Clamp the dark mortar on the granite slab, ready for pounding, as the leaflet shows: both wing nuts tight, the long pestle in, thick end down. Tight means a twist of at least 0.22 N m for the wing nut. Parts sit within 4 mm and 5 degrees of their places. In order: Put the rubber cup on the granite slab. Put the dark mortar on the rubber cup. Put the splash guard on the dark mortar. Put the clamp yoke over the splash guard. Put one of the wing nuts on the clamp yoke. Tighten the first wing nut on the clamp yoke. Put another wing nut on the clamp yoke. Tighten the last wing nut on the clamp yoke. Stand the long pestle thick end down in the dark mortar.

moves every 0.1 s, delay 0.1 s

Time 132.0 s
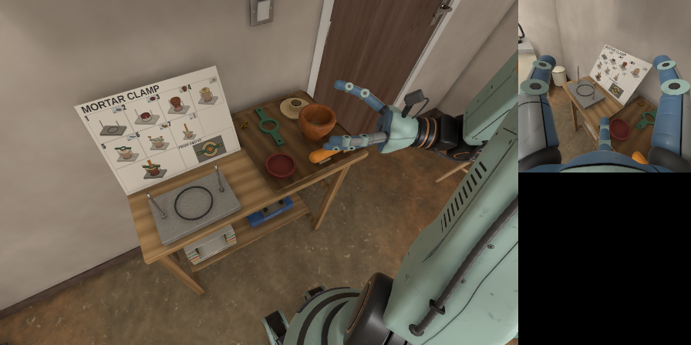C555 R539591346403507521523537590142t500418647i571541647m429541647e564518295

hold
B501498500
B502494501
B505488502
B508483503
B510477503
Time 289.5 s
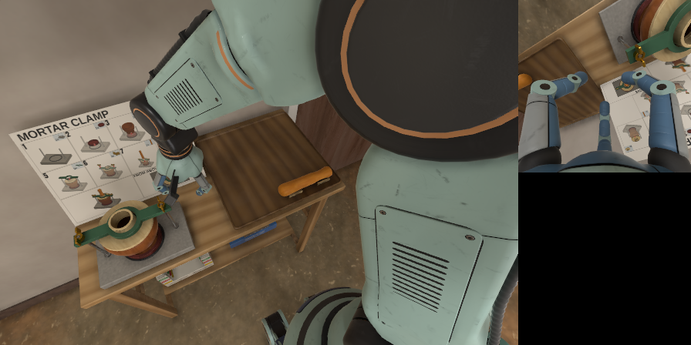C555 R459625333485598513413480545058t500463647i532518647m468519647e521514282

R557508522516486502500
R557509522516486499500
R557510522514486495500
R557512523511487491500
R557514524508488489500
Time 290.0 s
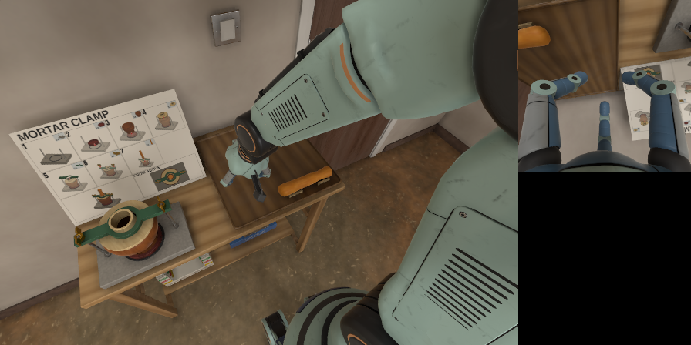C555 R490630345478591534405473513058t500463647i532518647m468519647e536510274

R557515524504488487500
R557516524500488486500
R556518525496488486500
R556519525493487486500
R556520525489486487500
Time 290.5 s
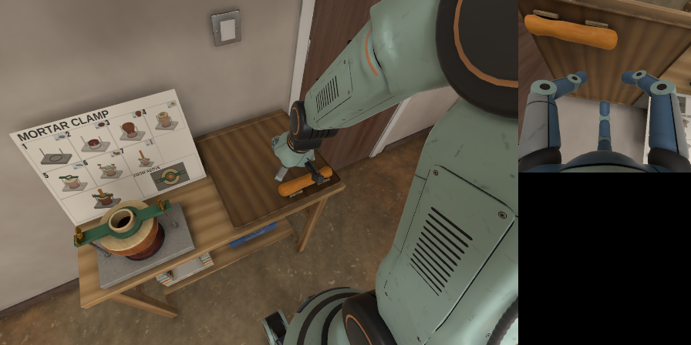C555 R521639358491595531401495488058t500463647i532518647m468519647e537512283

R555521525487486489500
R553521525486486491500
R550520523486487494500
R542521518489489496500
R531521514492491498500
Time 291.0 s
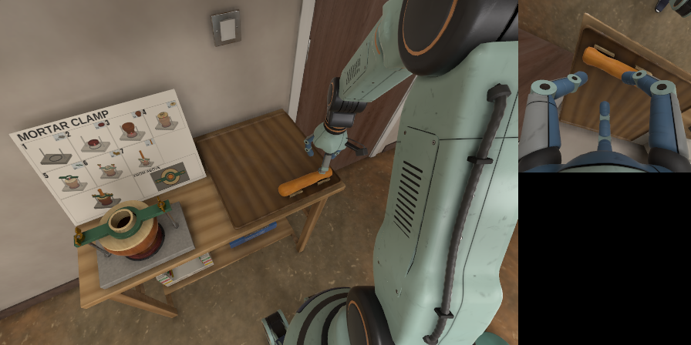C555 R550650369501600507407503462058t500463647i532518647m468519647e543522305

R517518508495495499500
R506514503498498499500
R501507500
R500502500
hold
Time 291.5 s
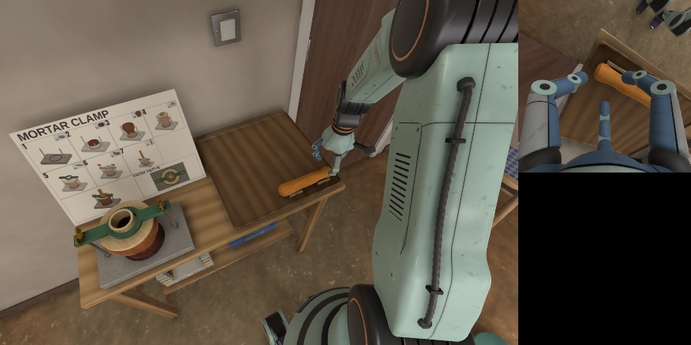C555 R557657372502600500411502455058t500463647i532518647m468519647e547529315

hold
R500505501
R500511501
R501518500
R501521500501500500500t500505500i496498500m504497500
R501519500
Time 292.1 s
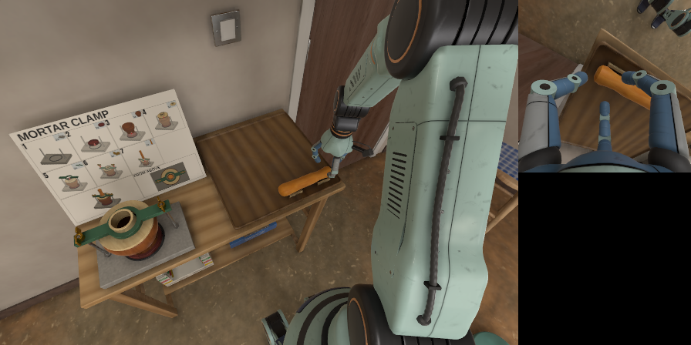C555 R557661372502600500410502455058t500463647i532518647m468519647e547531318

R500513501t500505500i496498500m504497500
R500510500t500506498i493496498m507496498
R500508500t500501500i499500500m501500500
R500505500i500500501
R500502500i502501501m499501501
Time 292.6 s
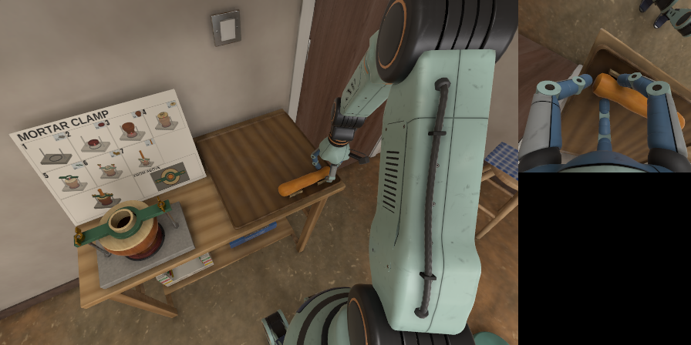C555 R557669373502600501410502456043t500471646i525515646m475514646e547536322

R500502500
R500504500
R500505500
R500504500
R501504500m499500500
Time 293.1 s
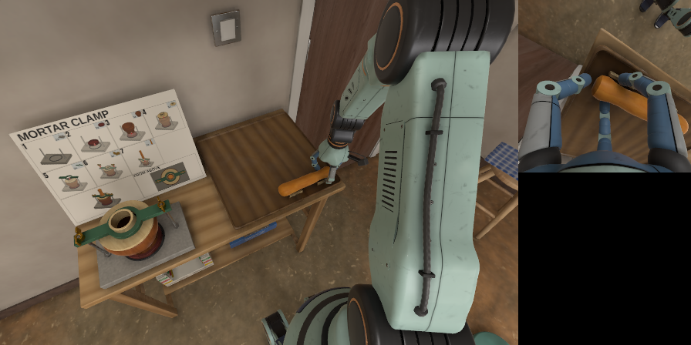C555 R557671373502600501410502455046t500469647i527516647m474515646e548537323

hold
hold
Rm498500502
R500502499
R500501499
R500499499
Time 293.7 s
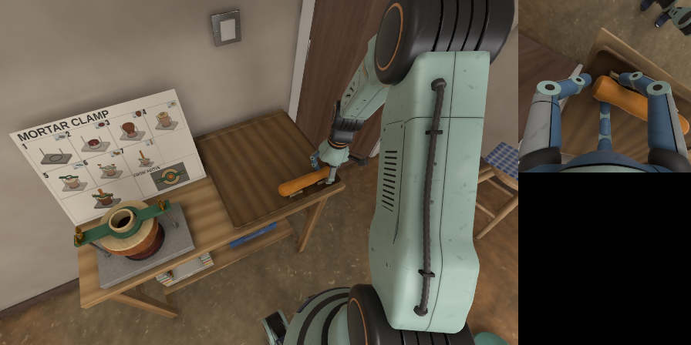C555 R557671373501600502410502456046t500469647i527516647m474516646e548537323

Rm498500501
Rm498500501
Rm500500499
Rt500506500i495497500m507497499
Rt500512500i489494500m512494499
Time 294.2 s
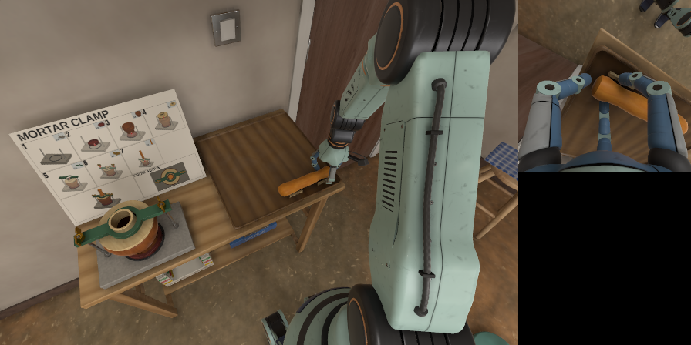C555 R557670372502600501410502456047t500469647i527516647m472516647e548536323

Rt500512500i489494500m503499500
Rt500507500i497499499m503499499
Rt500504497i488495494m512494495
Rt500511493i477488487m525487488
Rt500519487i466482478m535481478
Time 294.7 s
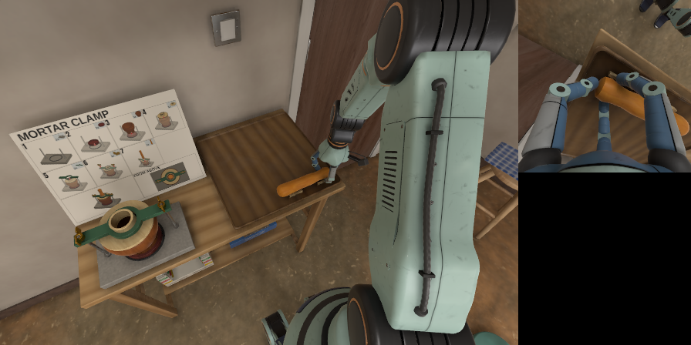C555 R557670372502600501410502456036t500481646i526514648m473514648e548536323

Rt500518488i464482476m537482476
R501499500t500510494i464487477
Rt500501500i464492479m537490478
Rt500498502m537492479
hold
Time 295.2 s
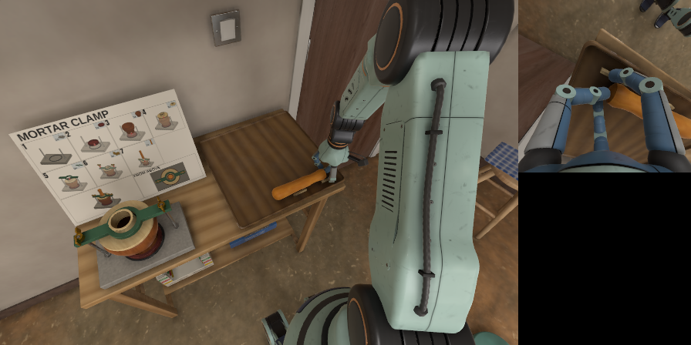C555 R557671372502600501410502456019t500500634i526500645m473502645e548537323

hold
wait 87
Ri465492480m536491479
R500498500t500497502i468494483m533493482
Rt500483507i482502493m519501493
Rt500470510i500513500m501512500
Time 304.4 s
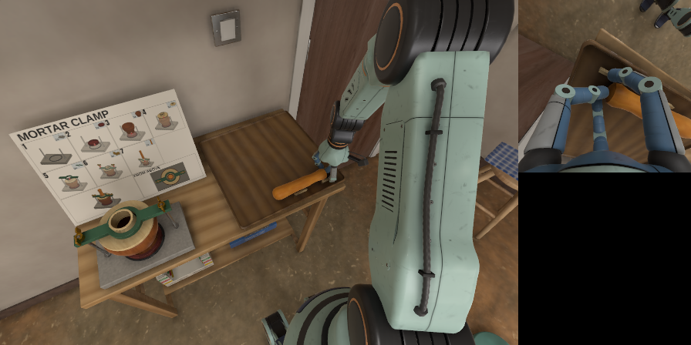C555 R557671372502600501410502456021t500498636i526499645m473500645e548537323

R500498500t500470508i507517501m494516501
Ri508516501m491515501
Ri507510501m493509501
Ri502505501
Rt500499500
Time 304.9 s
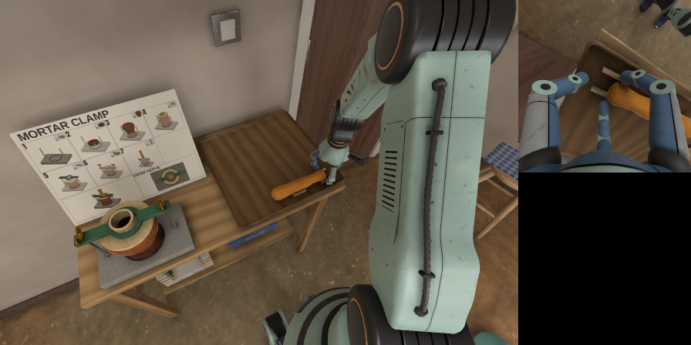C555 R557670373502600501410502456057t500464646i532517646m467517646e548536323

hold
R497500498
R494500496
R491500494
R489500493
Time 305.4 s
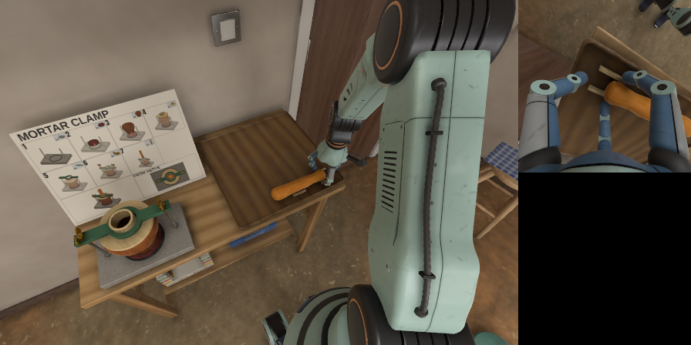C555 R555670371502600501410502456059t500463646i532519647m467519646e547536323

R490500494499500500500
R492500495
hold
hold
R500500500
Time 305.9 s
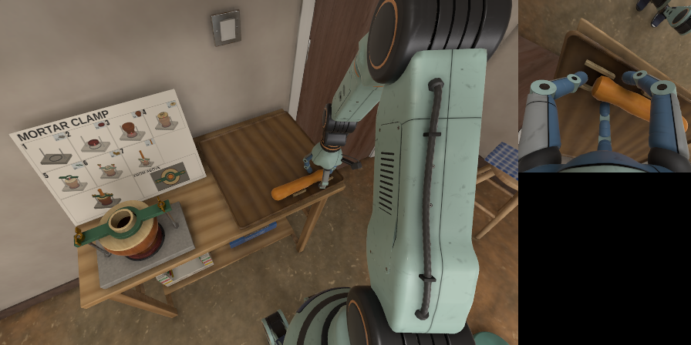C555 R551670369502600501410502456059t500463646i532519647m467519646e544535322

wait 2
Rt500512500i490494500m510494500
hold
Rt500512500i489493500m510494500
Rt500512500i489493500m510494500
Rt500511500i489494500m499500500
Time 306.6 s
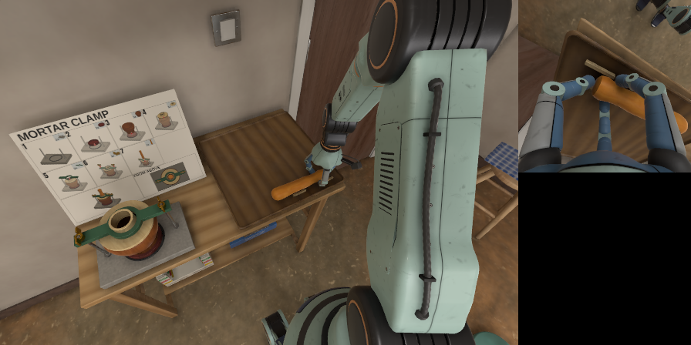C555 R551670369502600501410502456036t500476647i522513647m476514647e545535322

Rt500505497i491495495m509495496
Rt500514492i479489487m522488488
Rt500520487i471484479m533482480
Rt500516491i476488485m526486485
Rm526487486
Ri477489486
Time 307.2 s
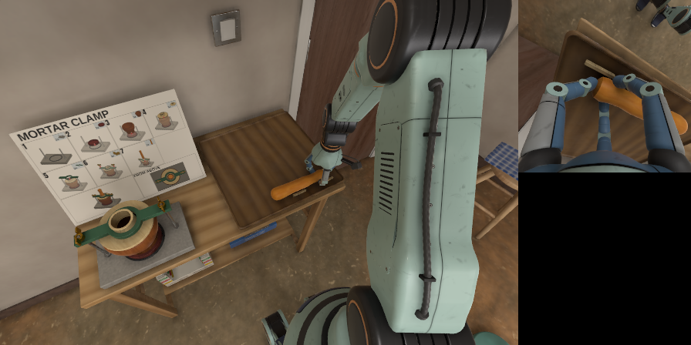C555 R551670369502600500410502456031t500480645i520511646m477512646e544535322

hold
hold
R498498500497500498500
R496496501493499496500
R496492502489499490500
